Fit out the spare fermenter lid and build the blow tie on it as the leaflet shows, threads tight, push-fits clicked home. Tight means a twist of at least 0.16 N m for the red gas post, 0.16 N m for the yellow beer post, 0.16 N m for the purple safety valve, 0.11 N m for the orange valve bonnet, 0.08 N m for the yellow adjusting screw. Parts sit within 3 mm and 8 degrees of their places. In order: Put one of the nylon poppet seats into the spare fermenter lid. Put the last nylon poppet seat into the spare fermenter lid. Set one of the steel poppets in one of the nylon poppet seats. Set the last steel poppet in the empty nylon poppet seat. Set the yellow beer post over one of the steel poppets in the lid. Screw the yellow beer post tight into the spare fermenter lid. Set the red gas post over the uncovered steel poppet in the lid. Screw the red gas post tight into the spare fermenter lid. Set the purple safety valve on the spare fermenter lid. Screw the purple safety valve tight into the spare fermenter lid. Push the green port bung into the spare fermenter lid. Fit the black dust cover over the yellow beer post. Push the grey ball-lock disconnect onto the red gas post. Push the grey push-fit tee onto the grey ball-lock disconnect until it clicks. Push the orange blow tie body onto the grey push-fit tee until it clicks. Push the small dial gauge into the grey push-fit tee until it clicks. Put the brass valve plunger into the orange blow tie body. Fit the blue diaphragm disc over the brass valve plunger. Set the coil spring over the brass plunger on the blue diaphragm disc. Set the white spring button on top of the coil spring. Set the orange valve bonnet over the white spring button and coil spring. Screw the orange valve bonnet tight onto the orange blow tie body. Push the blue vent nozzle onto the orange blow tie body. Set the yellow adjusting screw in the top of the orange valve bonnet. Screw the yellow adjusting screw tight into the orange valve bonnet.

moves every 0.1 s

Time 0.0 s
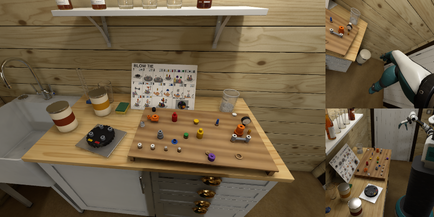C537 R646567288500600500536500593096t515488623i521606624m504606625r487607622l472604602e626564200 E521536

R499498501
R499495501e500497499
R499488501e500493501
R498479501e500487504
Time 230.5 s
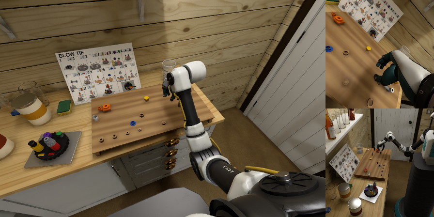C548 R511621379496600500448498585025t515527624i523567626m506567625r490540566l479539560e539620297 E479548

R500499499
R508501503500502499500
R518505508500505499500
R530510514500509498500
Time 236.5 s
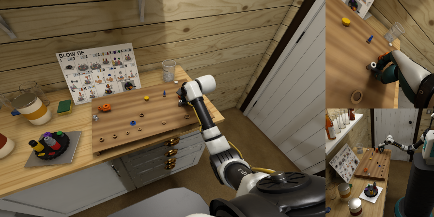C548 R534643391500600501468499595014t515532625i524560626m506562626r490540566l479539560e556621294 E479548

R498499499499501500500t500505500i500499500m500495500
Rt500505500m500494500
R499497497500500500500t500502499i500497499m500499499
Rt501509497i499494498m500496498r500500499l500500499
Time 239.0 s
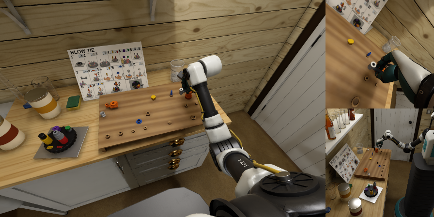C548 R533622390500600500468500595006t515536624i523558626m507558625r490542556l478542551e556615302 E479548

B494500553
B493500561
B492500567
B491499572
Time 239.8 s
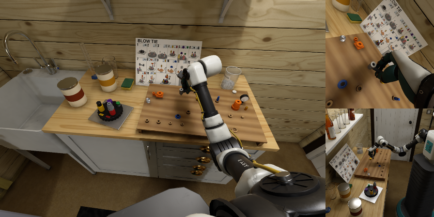C548 R534622391500600500468500595006t515536624i523558626m507558625r490542556l478542551e555615302 E479548

R499498499 B490499584
B491499582
B491499580
B491500577
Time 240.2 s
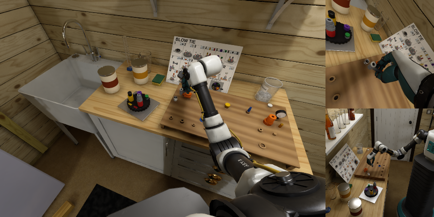C548 R534622391500600500468500595006t515536624i523558626m507558625r490542556l478542551e556615302 E479548

B491500572
B492500567
B493500560
B494500553
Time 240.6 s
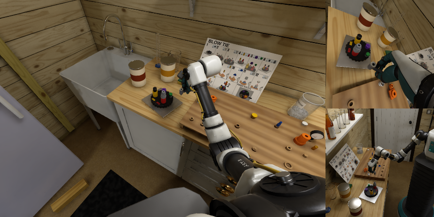C548 R534622391500600500468500595006t515536624i523558626m507558625r490542556l478542551e556615302 E479548

B494500544
B495500536
B497500527
B498500517
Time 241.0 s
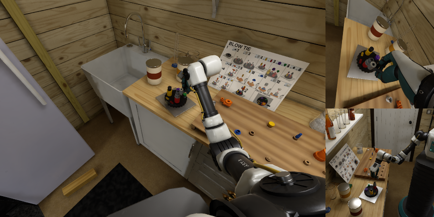C548 R534622391500600500468500595006t515536624i523558626m507558625r490542556l478542551e556615302 E479548

B499500508
hold
hold
hold
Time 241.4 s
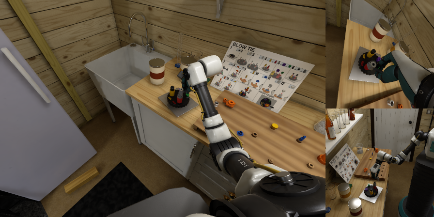C548 R534622391500600500468500595006t515536624i523558626m507558625r490542556l478542551e556615302 E479548

R499498498500504500500
R499497498501509500500
R498497499501514500500
R499497499501517501500
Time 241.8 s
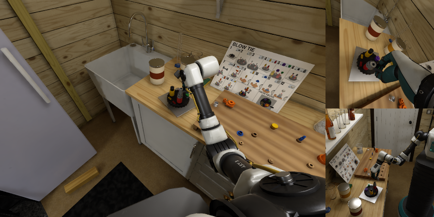C548 R533622391500600501482499598006t515536624i523558626m507558625r490542556l478542551e552616301 E479548

R499497499501519501500
R499497498501520500500
R498497499501520500500
R498497499501520500500
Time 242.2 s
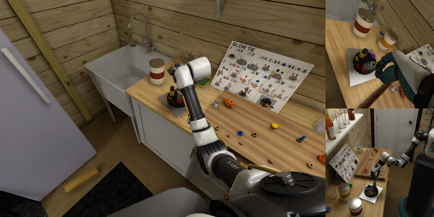C548 R533621391499600502510498599006t515536624i523558626m507558625r490542556l478542551e544618301 E479548

R499497499501520500500
R499497498501520500500
R499497498500519501500
R499497499500519501500
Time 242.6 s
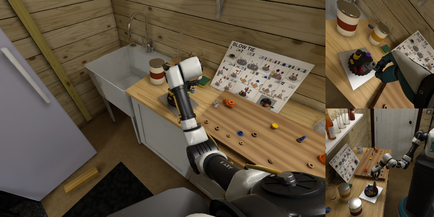C548 R533621391498600503538498593006t515536624i523558626m507558625r490542556l478542551e537618301 E479548

R499497499501520500500
R499497499501520500500
R498497498501520500500
R499496499501520500500
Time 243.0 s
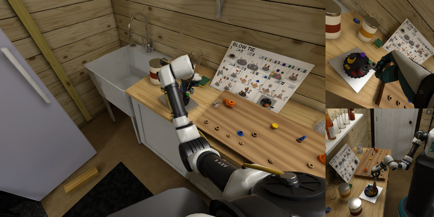C548 R533620391499600505563497578006t515536624i523558626m507558625r490542556l478542551e530616302 E479548

R499497499501519500500
R499497499501518501500
R499497498501515500500
R499497498500511500500
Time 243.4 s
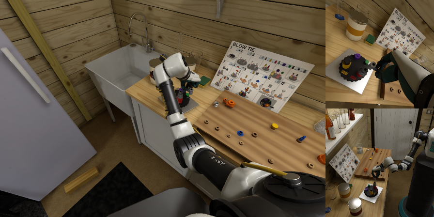C548 R533620391500600506579496561006t515536624i523558626m507558625r490542556l478542551e525613304 E479548

R499498499500506500500
R499498499
hold
hold
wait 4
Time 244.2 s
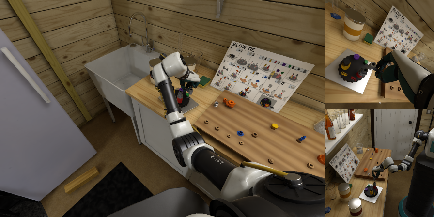C548 R533619391500600506581496558006t515536624i523558626m507558625r490542556l478542551e524612305 E479548

R497502499
R494506499500500501500
R495509499
R498508499
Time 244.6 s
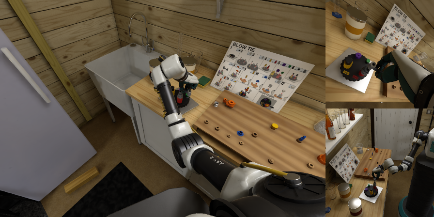C548 R531623391499600506581497558006t515536624i523558626m507558625r490542556l478542551e524612304 E479548

R500505499
R500501499
R499500499
R499501498t503517494i499491497m499492496r500501500
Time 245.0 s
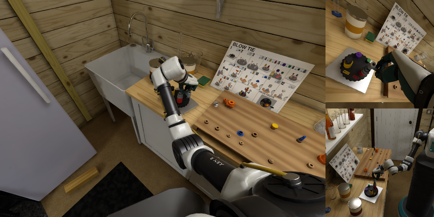C548 R531624391499600506581497558006t515536624i523558626m507558625r490542556l478542551e524613303 E479548

R499501498
R499501499
hold
hold
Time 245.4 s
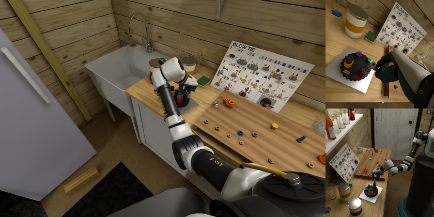C548 R531625391499600506581497558006t515536624i524558626m507558625r490543556l478542551e524613303 E479548

R500498498
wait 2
R499501499
R499504499t502513496i499494498m499494498
Rt501504499i500498499m500498499
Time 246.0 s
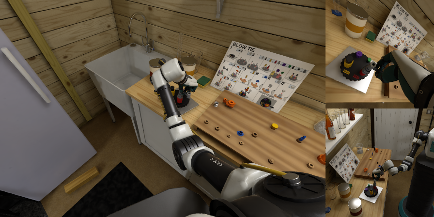C548 R531626391499600506581497558006t515536624i524558626m506558625r490543556l478542551e524614303 E479548

R500500498t500499500i500501500m500501500
Rt500497500i500503500m500503500
Rt500495500i500505500m500505500
Rt500494500i499507500m500506500r500499502l500499504
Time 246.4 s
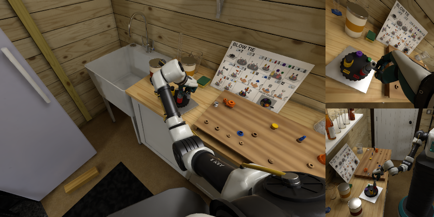C548 R532627391499600506581497558013t515533624i525561626m506561625r490543556l478542551e525614302 E479548

R499498499t500496500i499504500m500504500r500498506l500499503
Rr500499504l501498505
Rl500500503
Rr500500502l500500503
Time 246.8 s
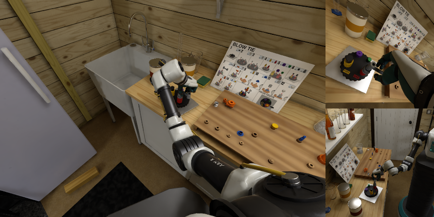C548 R532627391499600506581497558021t515529624i524565626m506565625r490541561l479540556e525614302 E479548

Rl500500503
Rr500500502l500500502
Rr500500502l500500501
R499489498r500500502l501499501
R499480499t500504500i500495500m500496500r500499503l501499501
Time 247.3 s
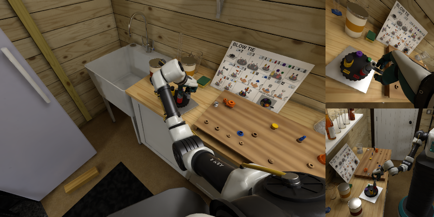C548 R531626391499600506581497558021t515529624i524565626m506565625r490541564l478540559e524614303 E479548

R499476500500498500500t500504499i500497499m500499500r500499502
R498479501499494499500t500504500i500496500m500496500
R497486502499489499500t500505499i500497499m500498499
R496493504499485499500t500501500i500499500m500498500
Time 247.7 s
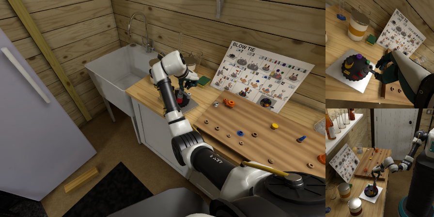C548 R531618392499600505576497564012t515534624i524560625m506561625r490540566l479539559e524611305 E479548

R496496505499482499500t500504499i499497499m500498499r500500499
R495497505499482500500t500498501i500501501m500501501r499500500
R495497504498482500500t500504499i500498500m500498500r500500499l500500499
R495497505498483499500t500498501i500501501m500500501r500500501l500500501
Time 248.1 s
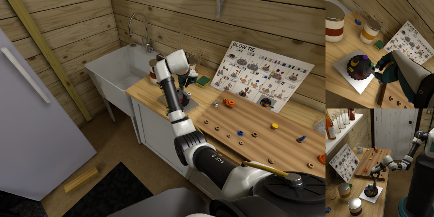C548 R529618394499600502558499582009t515535624i523559625m506560625r490540566l479539559e526612306 E479548

R495497505499483499500i500501500
R494497504499484500500
R496497503499487500500
R497497502500490500500l500500499
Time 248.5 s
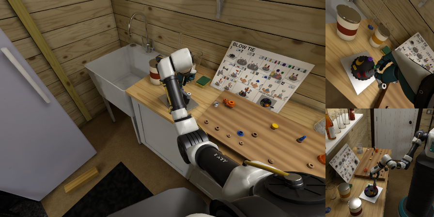C548 R527617397500600500538500592011t515534625i523560625m506560625r490540566l479539560e529611307 E479548

hold
R499498499500498500500
hold
hold
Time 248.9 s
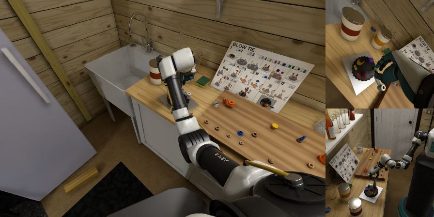C548 R527617397500600500533500594011t515534625i523560625m506560625r490540566l478539559e529611307 E479548

hold
R499500498t500506500i500495500m500495500
R499502498
Rt500506500i500495500m500494500
R499501499t500505500i500494500m500494500
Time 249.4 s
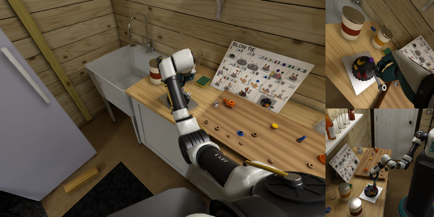C548 R527618397500600500533500594001t515539625i524555626m506555626r490540566l478539559e530611307 E479548

R499501499t500502500i500497500m500499500
R499503498t500508497i499496498m500497498r500500499
R499505498t501515494i498494497m499493496r500500497l501500498
R499508498t502521491i498490496m499490495
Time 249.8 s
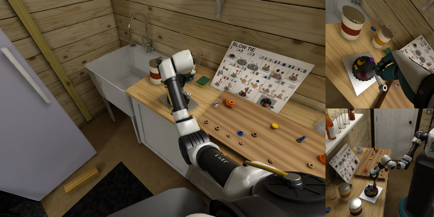C548 R527619397500600501534500594000t515544624i523552625m506552625r490540565l479539559e530612306 E479548

R500512498t502520491r500500497l501501497
R500516498t502520491r500500497
R500520499m499492496r500500497l500500498
R499523499r500500497l500500498
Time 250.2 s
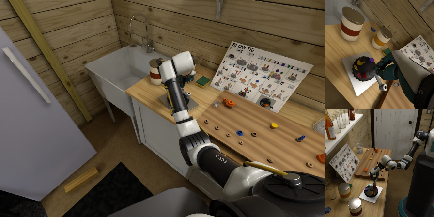C548 R527619399499600503534498594000t516545624i524551625m507550624r490540562l479540556e530613307 E479548

R499524499r500500497l500500498
R499521499l500501498
R499511499r500501497l500501498
R499500500
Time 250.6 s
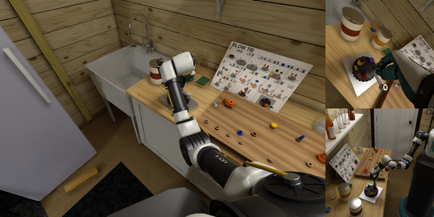C548 R527620399499600502534498594000t516545623i524551625m506550624r490540558l479541553e530612308 E479548

R499488499
R499479498r499501499l500501499
R498480497
Rr500501499l500501499
